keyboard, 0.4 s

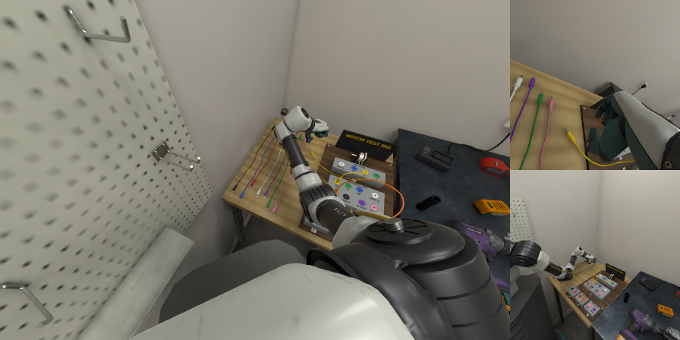R 280 555 588, 26 96 2, 80 -23 56, 10, tips 17 29 106, 18 65 108, 6 44 75, -10 40 66, -21 39 60. Base. Head -22 53. Camera 666, 0 81 59, 100 0 0

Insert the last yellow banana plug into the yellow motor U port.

> d9 f33 s1 i9 e7 j9 x1
